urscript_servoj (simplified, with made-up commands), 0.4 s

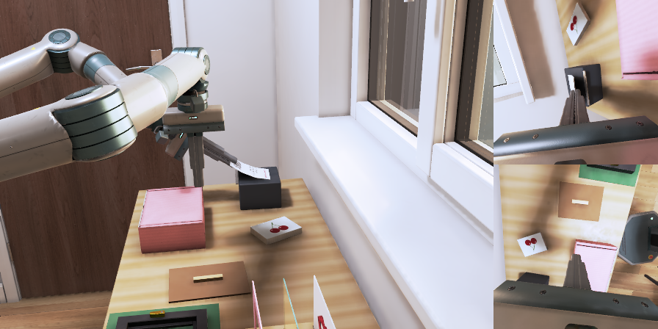R joints 106 30 -96 83 -76 94 -19, 675 -180 918, 0 0 -100, -95 32 0, 0. L joints 110 18 -123 93 43 -38 -1, 826 2 879, 76 -30 -57, -53 22 -82, 0. Torso joints 529. Base. Camera 359 -1220 1352, 36 87 -35, 92 -40 -5
right: servoj([1.8546, 0.5296, -1.6754, 1.4538, -1.3338, 1.6369, -0.3248])
right: rq_move(255)
left: servoj([1.9144, 0.3143, -2.1421, 1.6268, 0.7505, -0.6689, -0.0211])
left: rq_move(254)
set_torso([0.529])
set_base([0.000, 0.000, 0.0000])

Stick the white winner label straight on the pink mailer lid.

right: servoj([1.8556, 0.5295, -1.6750, 1.4537, -1.3335, 1.6379, -0.3243])
left: servoj([2.0346, 0.2902, -2.1118, 1.8101, 0.7994, -0.8219, 0.0837])
left: rq_move(255)
set_torso([0.528])
set_base([0.000, 0.000, 0.0002])
